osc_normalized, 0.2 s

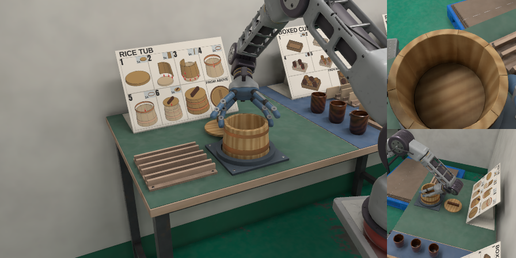R 555 -421 112, 10 82 -56, 99 -11 1, 126, tips 19 -92 137, 18 92 137, -18 68 146, -18 -77 143. Camera 723 543 562, -1 -90 -44, -100 4 -5

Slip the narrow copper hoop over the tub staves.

[0.000, 0.001, -0.042, 0.000, 0.000, 0.000, -1.00, 0.000, 0.000, 0.000, 0.000, 0.000, 0.000, 0.000, 0.000, 0.000, 0.000, 0.000, 0.000]
